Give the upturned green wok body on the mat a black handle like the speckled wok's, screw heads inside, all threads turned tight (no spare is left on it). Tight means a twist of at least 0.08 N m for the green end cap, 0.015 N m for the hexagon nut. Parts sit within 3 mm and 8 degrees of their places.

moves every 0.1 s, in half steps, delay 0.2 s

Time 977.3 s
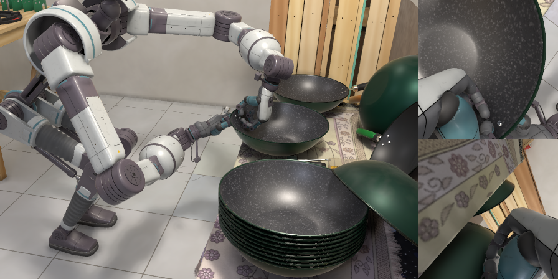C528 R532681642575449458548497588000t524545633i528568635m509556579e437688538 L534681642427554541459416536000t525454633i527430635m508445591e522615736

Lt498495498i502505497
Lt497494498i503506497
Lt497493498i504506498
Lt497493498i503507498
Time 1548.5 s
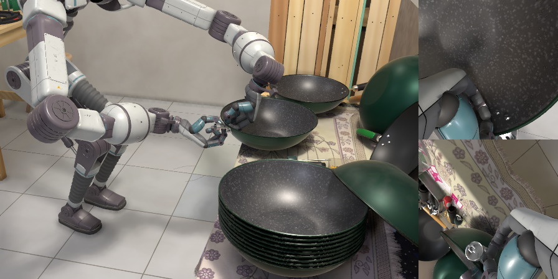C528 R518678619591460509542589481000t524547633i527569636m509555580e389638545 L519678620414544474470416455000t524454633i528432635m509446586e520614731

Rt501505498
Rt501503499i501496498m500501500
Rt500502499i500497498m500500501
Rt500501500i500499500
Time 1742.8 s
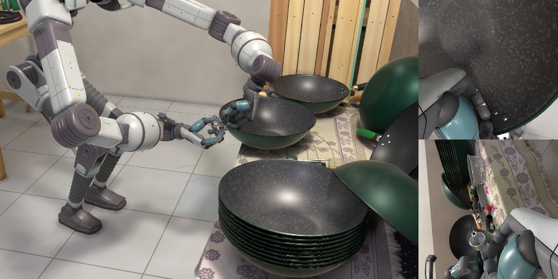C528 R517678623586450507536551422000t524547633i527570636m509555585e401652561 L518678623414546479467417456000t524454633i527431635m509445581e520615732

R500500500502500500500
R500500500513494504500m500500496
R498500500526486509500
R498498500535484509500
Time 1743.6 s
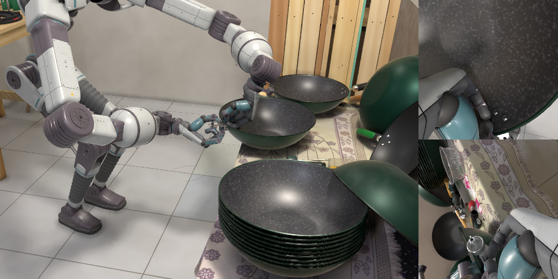C528 R517678623589454504541574446000t524547633i527570636m509556579e396648555 L518678624414546479467417456000t524454633i527431635m509445581e520615732

R498498498533482510500
R500498498535482509500
R500498498530484508500
R500500498520490506500
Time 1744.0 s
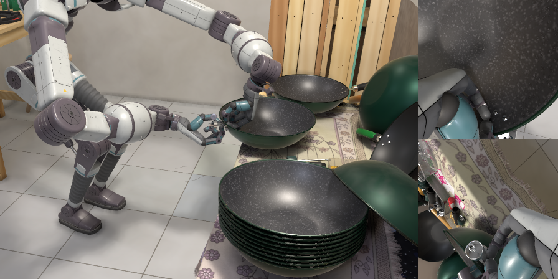C528 R517678623591459505541587473000t523547633i527570635m509556578e392643549 L518678623414546479467417456000t524454633i527431635m509445581e520615732

R500500498
hold
hold
Rt501504498i501496498
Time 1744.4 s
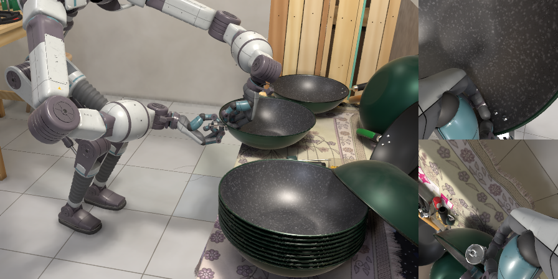C528 R517678623592461505540590483000t523547633i527570635m509556578e390641547 L518678623414546479467417456000t524454633i527431635m509445581e520615732

Rt500501500i500499500
Rt500499500i500501500
hold
Rt500498500i500502500
Rt500498500
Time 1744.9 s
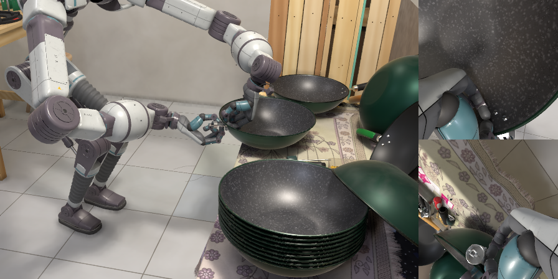C528 R517678623592461505540590482000t523546633i527571636m509556578e390641547 L518678623414546479467417456000t524454633i527431635m509445581e520615732

Rt500497500i499502500
Rt501498500i500502500m500499506
Rm500498509
Rm500499510
R500500500493504497500m500500508
R498502500481508496500m500500506
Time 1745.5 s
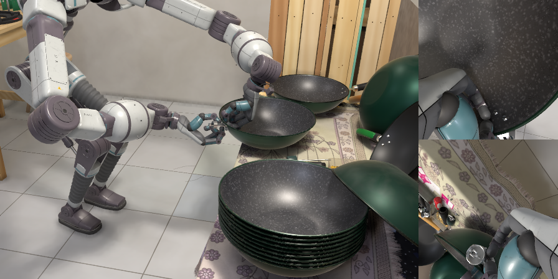C528 R517678623592461505540590482000t524544633i527573636m509554585e390641547 L518678623414546479467417456000t524454633i527431635m509445581e520615732

R498504500474512493500
R500502500472514491500
R500502502472514491500e521520524
R500502500472514491500
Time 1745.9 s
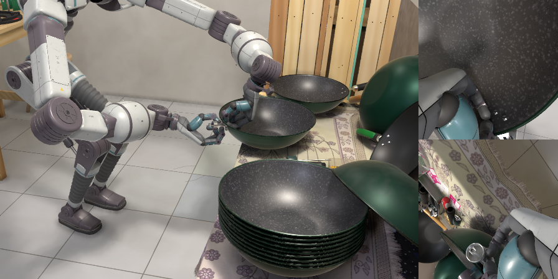C528 R516678623590458505541584464000t524544633i527573636m509554592e393644550 L518678623414546479466417456000t524454633i527431635m509445581e520615732

R502500500472514491500
R500502500472516493500
R502500502474514491500
R502502500474514491500
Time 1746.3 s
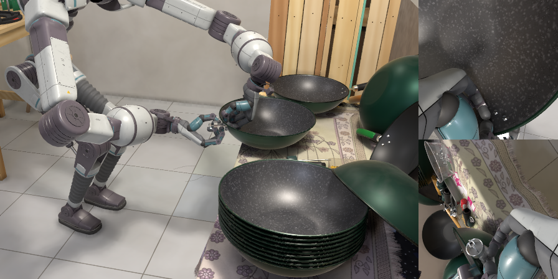C528 R516678623589454506541573445000t524544633i527573636m509554592e397648555 L518678623414546479466417456000t524454633i527431635m509445581e520615732

R502500500472514491500
R502500500472514493500e523512522
R502500502478512494500
hold
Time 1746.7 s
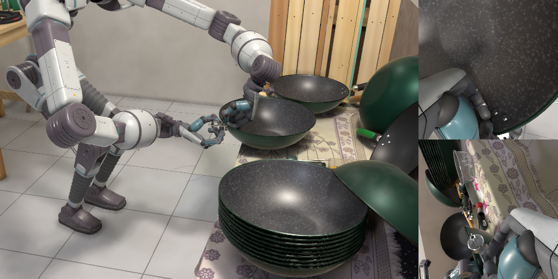C528 R516678623587451507538557427000t524544633i527573636m509554592e400652560 L518678623414546479466417456000t524454633i527431635m509445581e520615732

hold
hold
Rt500503500i500496500
R502500498t500505500i500495500
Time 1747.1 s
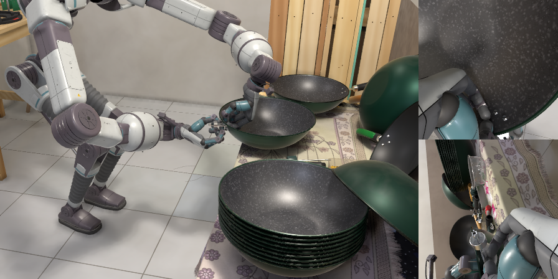C528 R517678623586450507536551422000t524544633i527573636m509554592e402652561 L518678623414546479466417456000t524454633i527431635m509445581e520615732

Ri500495500
Rt500504500i500499500
Rt501501499i501498499
Rt501503498i501495497m500500498
Rt501506496i501492495m500499496
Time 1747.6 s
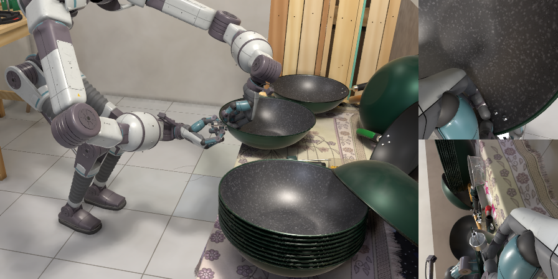C528 R517678622586450507536551422000t524547634i527570636m509554592e401652561 L518678623414546479467417456000t524454633i527431635m509445581e520615732

R500500500t501507496
Rm500500496
Rm500500496
Rm500500496
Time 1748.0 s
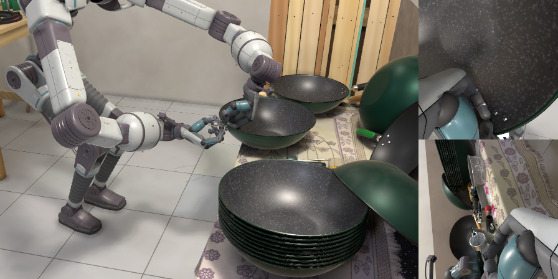C528 R517678622586450507536551422000t524547633i527569636m509553588e402652561 L518678623414546479467417456000t524454633i527431635m509445581e520615732

Rm500500496
R500500500502498502500
R498500500513492504500m500500496
R498500502528486507500
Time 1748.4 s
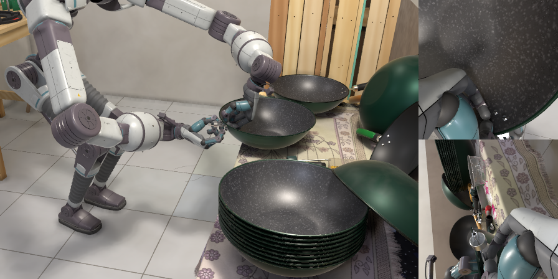C528 R517678622586450507537553423000t524547633i527569636m509553583e401652561 L518678623414546479467417456000t524454633i527431635m509445581e520615732

R498500502535484509500
R498500502535484509500t502508496i502492496m500501498
R498498502535484509500
R498498500533482510500
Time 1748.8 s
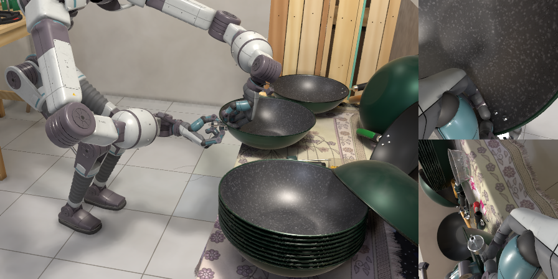C528 R517678623588454505541572443000t523546633i527569636m509554580e397649556 L518678624414546479467417456000t524453633i527431635m509445581e520615732

R500498500533482510500m500502499e483470467 Lt501496498i500503499
R500498500535482509500 Lt501498500i501504499
R500498498535482509500 Lt500500501
R500498498530484508500
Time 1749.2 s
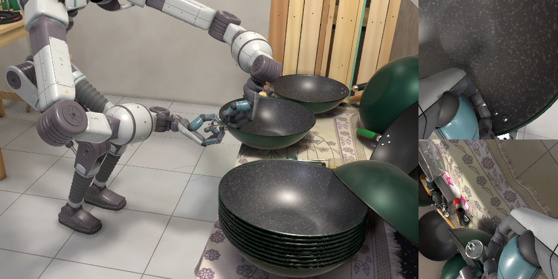C528 R517678623591458505541585466000t523546633i528569636m509556579e393644550 L518678624414546479467417456000t525450631i527432635m509445581e520615732

R500498498517490505500 Lt500499500
hold
hold
R500500500500500500500t501505498i500495497 L500500500m500500499
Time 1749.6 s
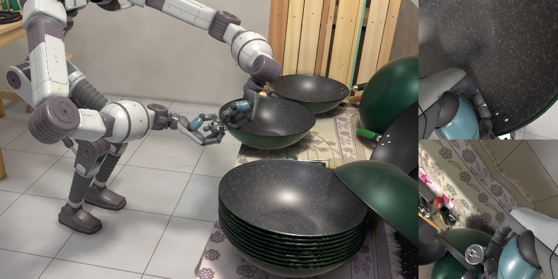C528 R517678623592460506540590482000t523547633i528569636m509556579e390641547 L518678624414546479467417456000t525450632i528433635m509445581e520615732

Rt500501499i500499499 Lt500500501i500502499m500500501
Rt500499500i500501500 Lm500501502
Lm500501503
Rt500498500i500502500 Lt500499500m500501503
Rt500498500i500502500m500500501 Lm500500502
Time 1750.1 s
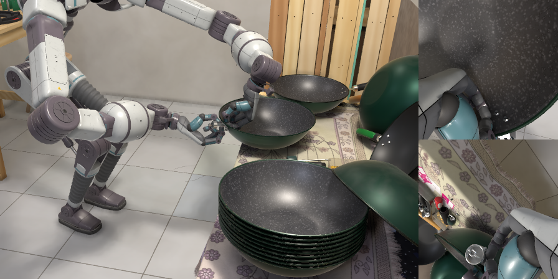C528 R517678623592460506540590482000t523546633i528570636m509556579e390641547 L518678624414546479467417456000t525451633i528433635m509446584e520615732

Rt500497500i499503500m500499506
Rt501499500m500500507
Rt501499500m500500507
Rm499500507
R500500500496502499500i500500499m499499506
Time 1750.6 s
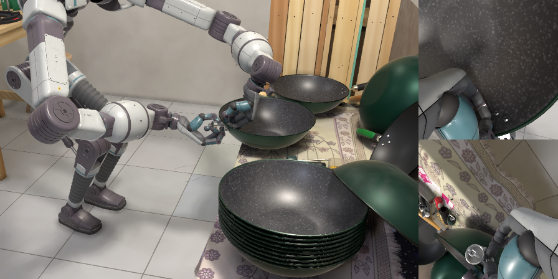C528 R517678623592460506540590482000t524544633i527573636m509556585e390641547 L518678624414546479467417456000t524450633i528433635m509445585e520615732

R498500500485506497500m500499505
R498502500476510495500m500500502
R500502500472514493500m500500502
R500502502472514491500
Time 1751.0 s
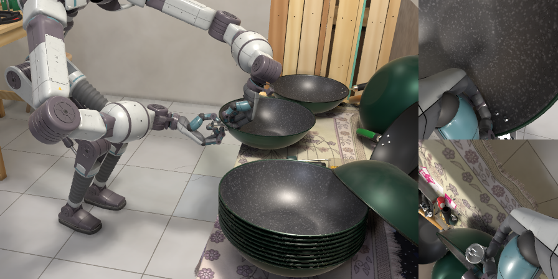C528 R516678623591459506541587471000t524543633i527573635m509555592e391643549 L518678624414546479467417456000t524450633i528433635m509445585e520615732

R500500500472514491500
R500500500472514491500
R500500500472514491500
R502502502472514491500e521518524 Lt500498499i500503498m500500499
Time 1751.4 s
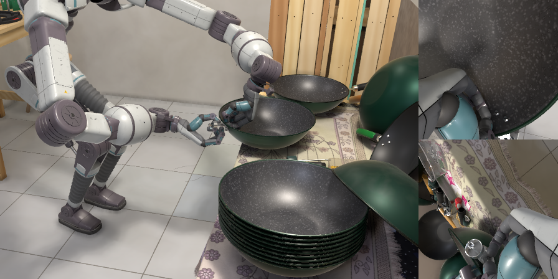C528 R516678623590456506541577452000t524543633i527573635m508555593e395647554 L518678624414546479467417456000t524450633i528433635m509445585e520615732

R502502500474514491500 Lm500500498
R502500500474514491500 Lm500500497
R502500500472516491500 Lm500499497
R502500502476514493500
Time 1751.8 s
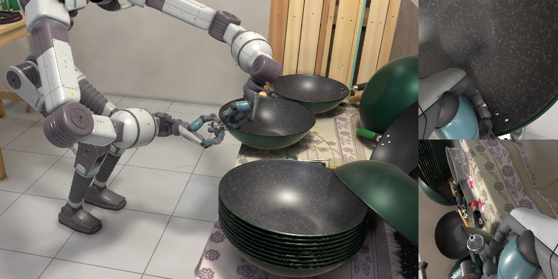C528 R516678623587451507539560431000t524543633i527573635m508555593e398651558 L518678624414546479467417456000t524450632i528434635m509445583e520615732

R502500502487508496500 Li500502499
Lt500499500i500501500m500500501
Lt500499500m500501502
Lt500499500m500501503
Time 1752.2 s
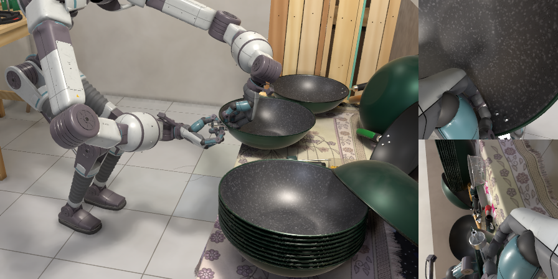C528 R517678623586450507536551422000t524543633i527573635m508555593e400653561 L518678624414546479467417456000t524450632i528434635m509444581e520615732

R500500500 L500500500t500500499
R498500500500498500500i499500501 L504498501t500502500i500499499m500500503
L504494501498498502500t500504501i500496500
L502490502496496509500t500505501i499494500m500503506
L498490500495494513500m500502505
